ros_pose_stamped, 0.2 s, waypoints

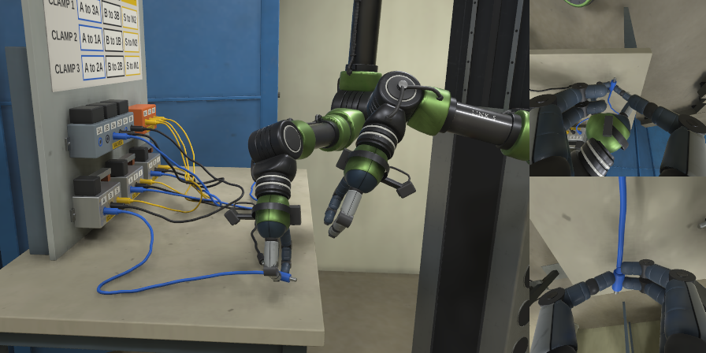R 448 -21 33, -6 5 -100, -68 -73 0, 6, tips 0 -12 127, 12 11 130, -12 12 131. L 390 48 132, 28 -27 -92, 68 73 0, 26, tips 0 22 130, 12 -21 130, -12 -21 130. Base. Camera 871 589 405, -53 -81 -25, -84 54 1
right_pose: {position: {x: 0.4476, y: -0.0213, z: 0.0334}, orientation: {x: -0.930, y: 0.365, z: 0.038, w: 0.012}}
right_gripper: {position: 0.0062}
right_thumb: {thumb_x: 0.0000, thumb_y: -0.0116, thumb_z: 0.1272}
right_index: {index_x: 0.0115, index_y: 0.0115, index_z: 0.1297}
right_middle: {middle_x: -0.0115, middle_y: 0.0120, middle_z: 0.1309}
left_pose: {position: {x: 0.3897, y: 0.0476, z: 0.1325}, orientation: {x: 0.360, y: 0.912, z: -0.075, w: 0.184}}
left_gripper: {position: 0.0258}
left_thumb: {thumb_x: 0.0000, thumb_y: 0.0218, thumb_z: 0.1296}
left_index: {index_x: 0.0115, index_y: -0.0212, index_z: 0.1304}
left_middle: {middle_x: -0.0115, middle_y: -0.0211, middle_z: 0.1303}
base: {forward: 0.0000, left: 0.0000, turn_left: 0.000}

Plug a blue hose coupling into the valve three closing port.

right_pose: {position: {x: 0.4405, y: -0.0540, z: 0.0841}, orientation: {x: -0.962, y: 0.262, z: -0.058, w: -0.057}}
right_gripper: {position: 0.0000}
right_thumb: {thumb_x: 0.0000, thumb_y: -0.0036, thumb_z: 0.1232}
right_index: {index_x: 0.0115, index_y: 0.0055, index_z: 0.1268}
right_middle: {middle_x: -0.0115, middle_y: 0.0030, middle_z: 0.1259}
left_pose: {position: {x: 0.3896, y: 0.0476, z: 0.1325}, orientation: {x: 0.360, y: 0.912, z: -0.075, w: 0.184}}
left_thumb: {thumb_x: 0.0000, thumb_y: 0.0219, thumb_z: 0.1295}
left_index: {index_x: 0.0115, index_y: -0.0213, index_z: 0.1303}
left_middle: {middle_x: -0.0115, middle_y: -0.0212, middle_z: 0.1302}
base: {forward: -0.0002, left: 0.0001, turn_left: 0.000}
